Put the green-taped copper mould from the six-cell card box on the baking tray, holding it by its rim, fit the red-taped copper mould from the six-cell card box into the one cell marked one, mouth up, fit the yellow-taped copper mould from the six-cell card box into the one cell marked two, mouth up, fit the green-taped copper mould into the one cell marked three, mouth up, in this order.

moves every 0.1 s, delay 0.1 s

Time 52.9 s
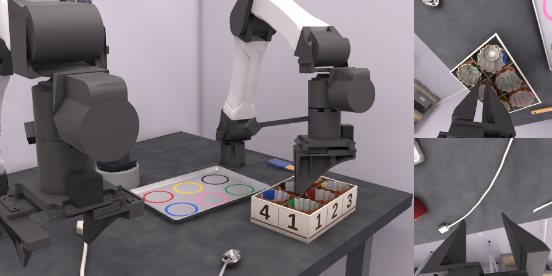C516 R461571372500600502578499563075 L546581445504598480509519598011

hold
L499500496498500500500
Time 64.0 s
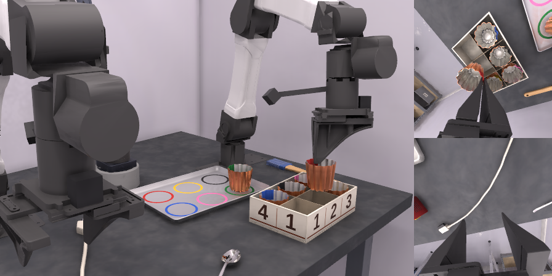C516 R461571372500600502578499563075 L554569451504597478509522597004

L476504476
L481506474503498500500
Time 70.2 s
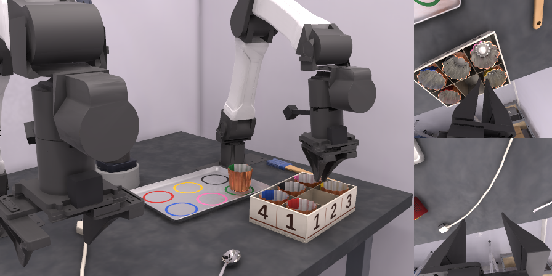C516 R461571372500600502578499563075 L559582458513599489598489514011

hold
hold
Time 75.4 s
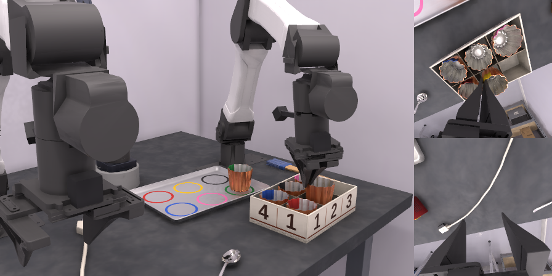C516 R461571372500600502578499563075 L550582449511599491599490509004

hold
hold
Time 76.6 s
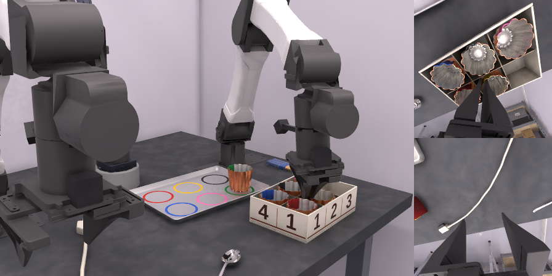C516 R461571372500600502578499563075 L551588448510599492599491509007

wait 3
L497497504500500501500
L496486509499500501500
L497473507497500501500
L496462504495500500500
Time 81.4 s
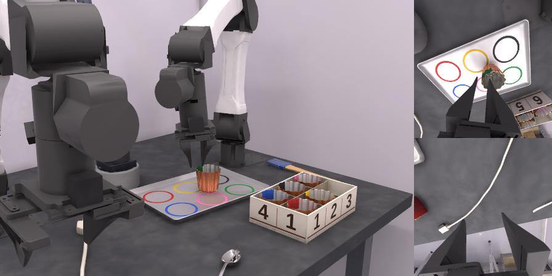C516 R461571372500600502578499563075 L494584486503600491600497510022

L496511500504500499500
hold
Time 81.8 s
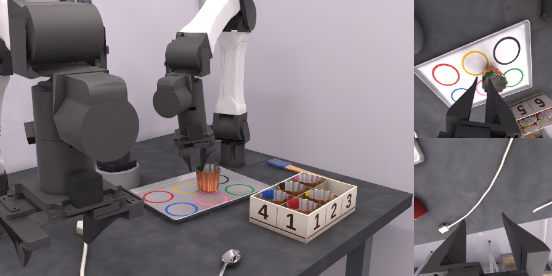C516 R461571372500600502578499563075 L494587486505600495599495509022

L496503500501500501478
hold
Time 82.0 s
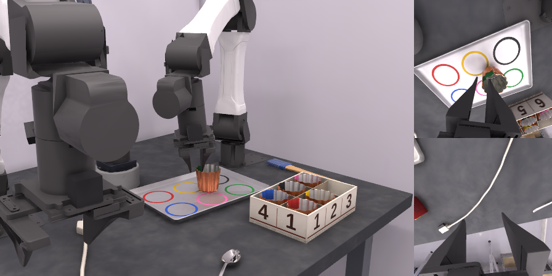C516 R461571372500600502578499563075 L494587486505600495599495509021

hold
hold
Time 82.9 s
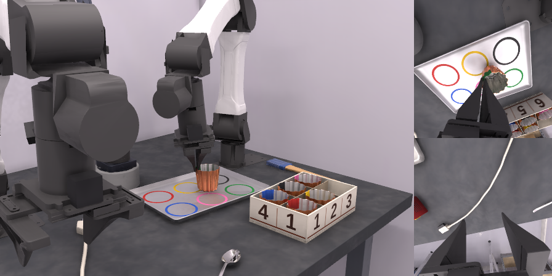C516 R461571372500600502578499563075 L494586486505600495599496509004

L502445507498502502500
L503442501497505502500
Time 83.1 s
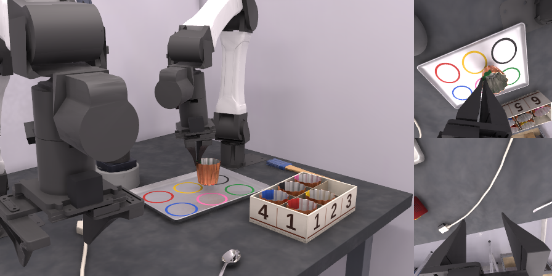C516 R461571372500600502578499563075 L495581487504600493600497509004

L510449496498506501500
L521460493499506500500
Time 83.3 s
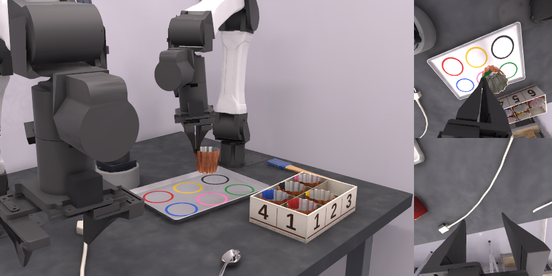C516 R461571372500600502578499563075 L494574486502599490600499509004

L537476484499506498500
L552489473499504496500
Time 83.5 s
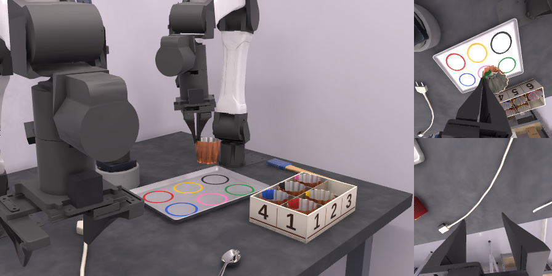C516 R461571372500600502578499563075 L497568484502599488600499507004

L565496466499504495500
L573500463500505494500
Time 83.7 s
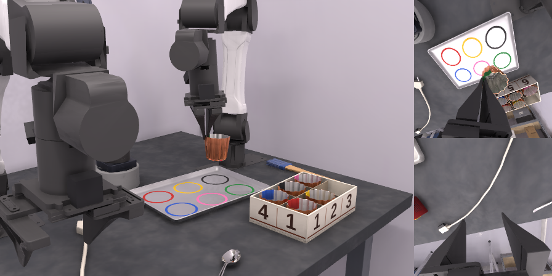C516 R461571372500600502578499563075 L503567482503599488600498508004

L579501463500505494500
L582500463500506494500
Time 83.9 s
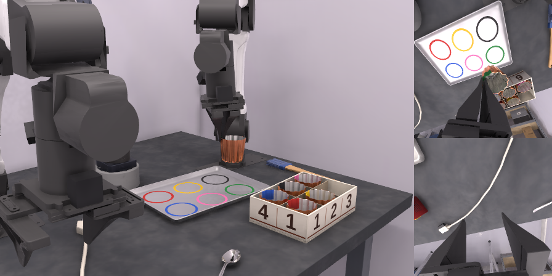C516 R461571372500600502578499563075 L512568478505599490599496510004

L583498463499506494500
L583497463499506494500
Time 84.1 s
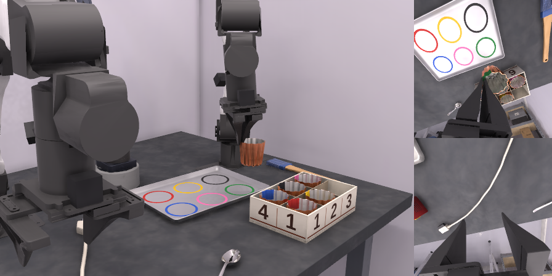C516 R461571372500600502578499563075 L525568473507599491599494511004

L584498463499505494500
L583499464
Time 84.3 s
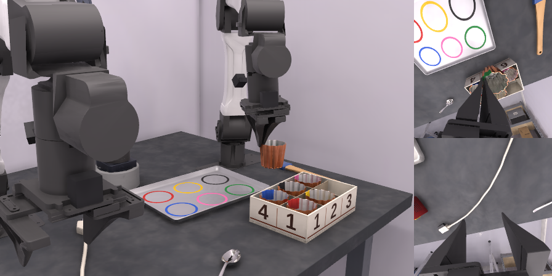C516 R461571372500600502578499563075 L536568468509599491599492511004

L580500466500504495500
L574502468500503495500
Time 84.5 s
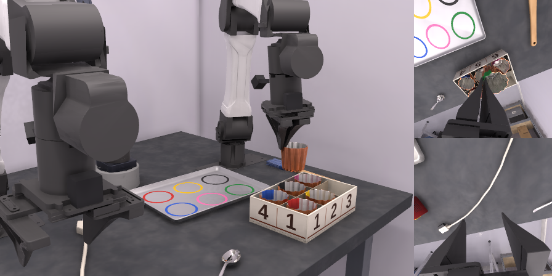C516 R461571372500600502578499563075 L544568465510599491599491511004

L561506474
L546510481501502496500
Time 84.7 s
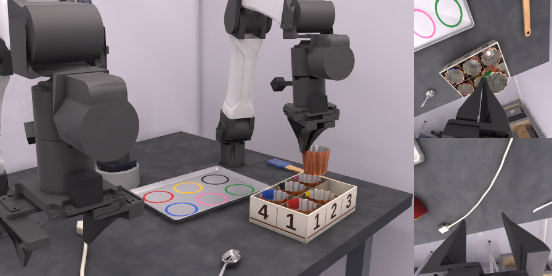C516 R461571372500600502578499563075 L554569461511599491599490511004

L529514492502502498500
L515516500504502499500
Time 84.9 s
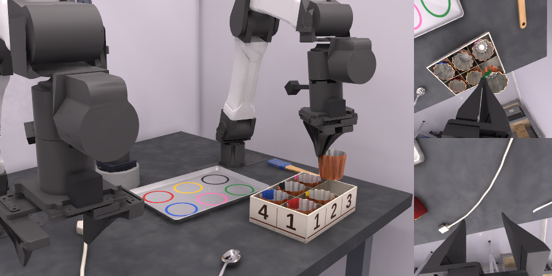C516 R461571372500600502578499563075 L560570458512599491599489511004

L508513502
hold
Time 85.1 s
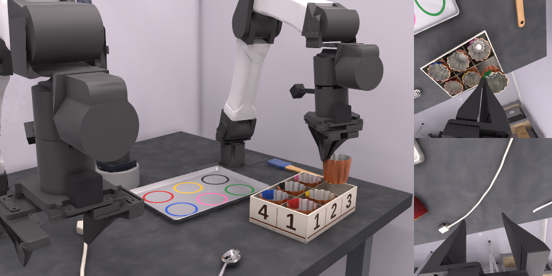C516 R461571372500600502578499563075 L561572458512599492599489510004

hold
hold
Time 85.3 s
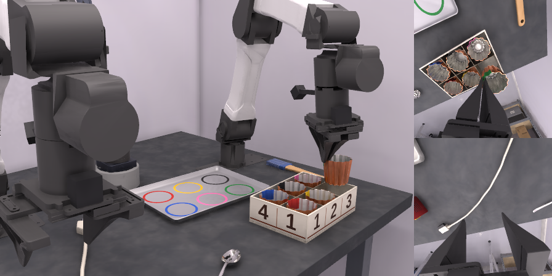C516 R461571372500600502578499563075 L561572458512599492599489510004

L503506497499500498500
L501509494496500496500
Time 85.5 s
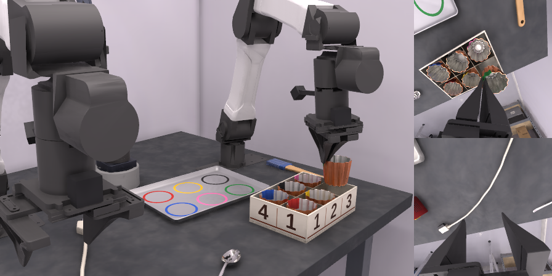C516 R461571372500600502578499563075 L561573458512599492599489510004

L501523493497499496500
L501535495499499496500
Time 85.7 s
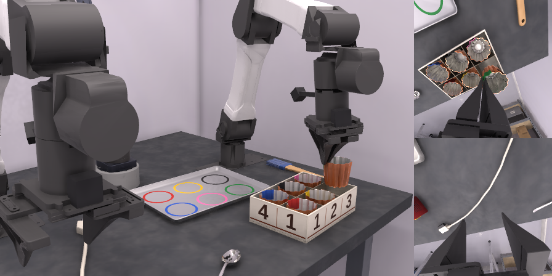C516 R461571372500600502578499563075 L561575458512599492599489509004

L501537497500499497500
L501533497
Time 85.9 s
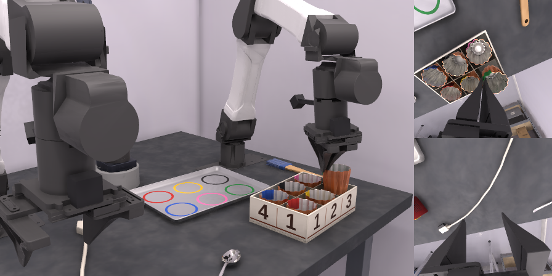C516 R461571372500600502578499563075 L561579458512599493599488510004

L501525497
hold
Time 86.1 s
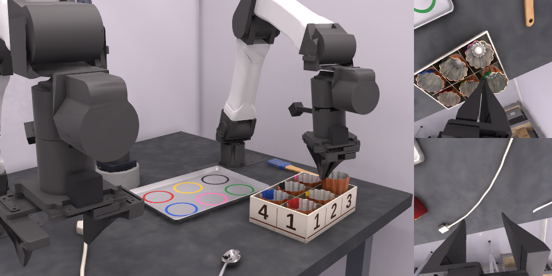C516 R461571372500600502578499563075 L561582458513599493599488510004

hold
hold
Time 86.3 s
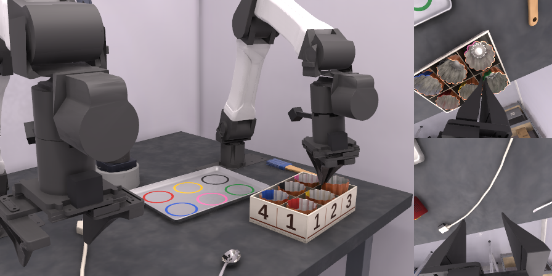C516 R461571372500600502578499563075 L561584458513599492599488510004

L503508497501499498500
L503510499503500498500
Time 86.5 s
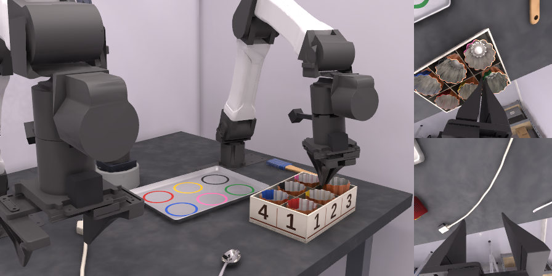C516 R461571372500600502578499563075 L561584458514599491599487510004

L503514500504500499500
L502516500505500499500
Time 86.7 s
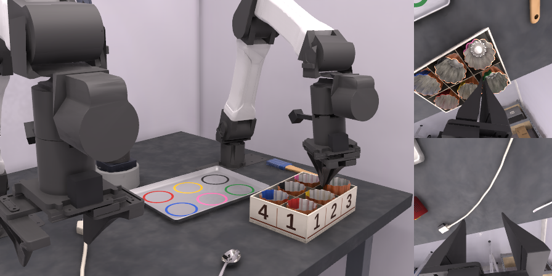C516 R461571372500600502578499563075 L561585458514599492599487510004

L502515499
L502512499503500499510
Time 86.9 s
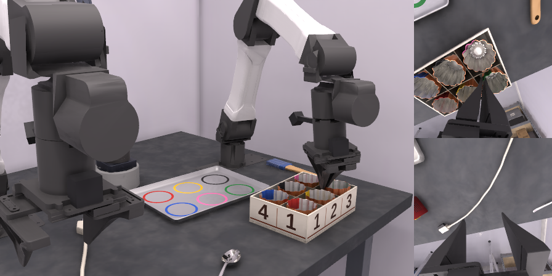C516 R461571372500600502578499563075 L561587458513599494599487510004

L502509498502500499505
L501509498
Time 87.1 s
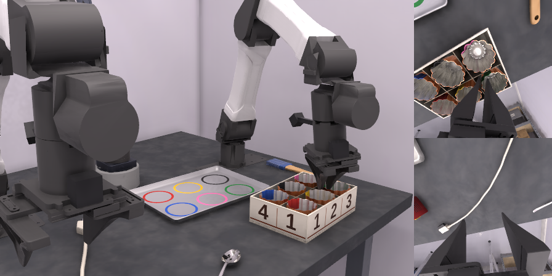C516 R461571372500600502578499563075 L562587458514599494599487509014

hold
hold
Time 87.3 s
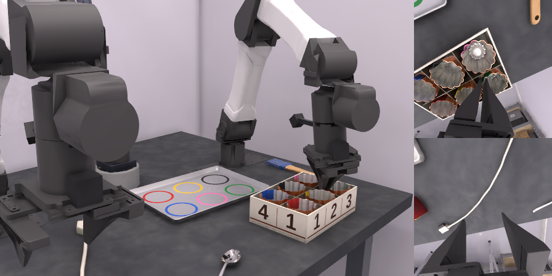C516 R461571372500600502578499563075 L562588458514599495599487509007

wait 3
L496496504500501501500
L492485509499502502500
L494470510498502502500
L496454512496502501500
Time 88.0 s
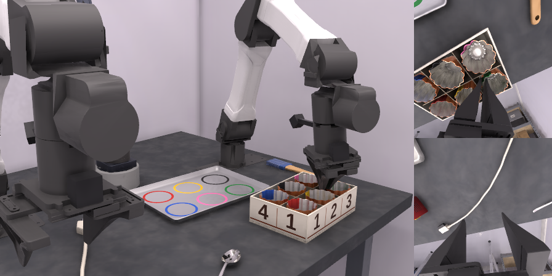C516 R461571372500600502578499563075 L562587458514599495599487509007

L498444517495502500500
L500440522495502499540
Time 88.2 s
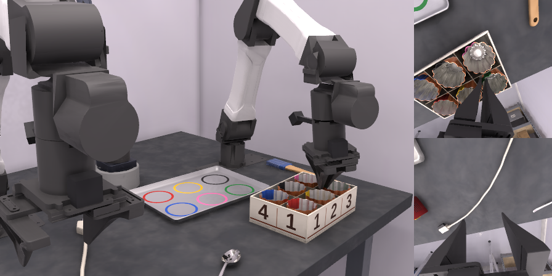C516 R461571372500600502578499563075 L561585459513599495599488509007

L500449533496501500540
L498463546500500501529
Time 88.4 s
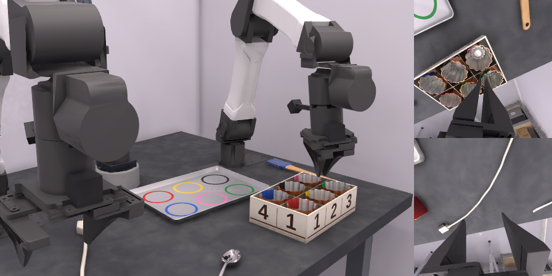C516 R461571372500600502578499563075 L561578461514599492599487509021

L496478550
L493491548
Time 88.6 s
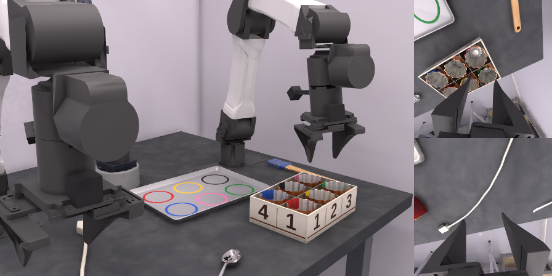C516 R461571372500600502578499563075 L562571464515598489599486510050

L492500537
L494502524
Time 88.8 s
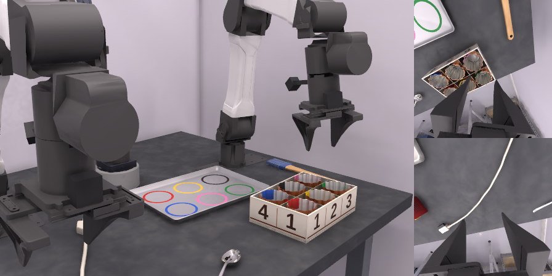C516 R461571372500600502578499563075 L561568472515598490598486511050

hold
hold
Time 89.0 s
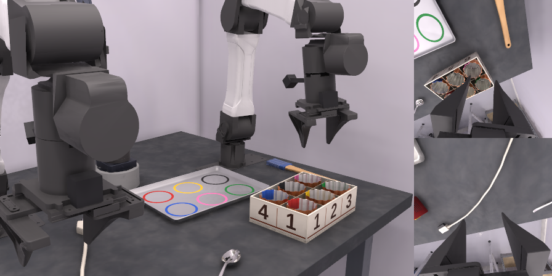C516 R461571372500600502578499563075 L561568475514599492599487510050

hold
hold
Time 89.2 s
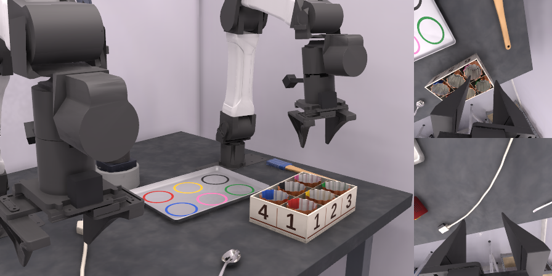C516 R461571372500600502578499563075 L561569475513599492599487509050

hold
hold
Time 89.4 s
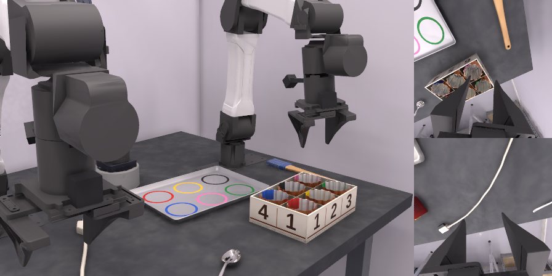C516 R461571372500600502578499563075 L561569475513599492599487509050

hold
hold
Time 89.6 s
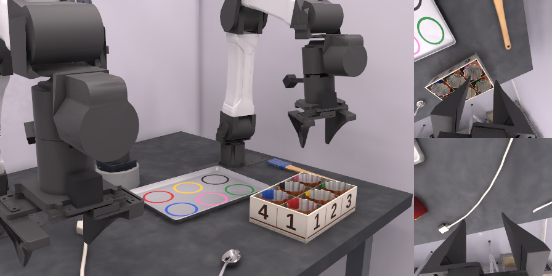C516 R461571372500600502578499563075 L561569475513599492599487509050

hold
hold
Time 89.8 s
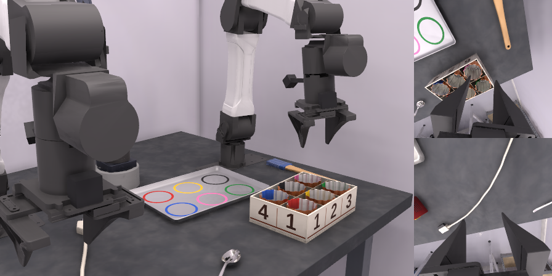C516 R461571372500600502578499563075 L561569475513599492599487509050

done
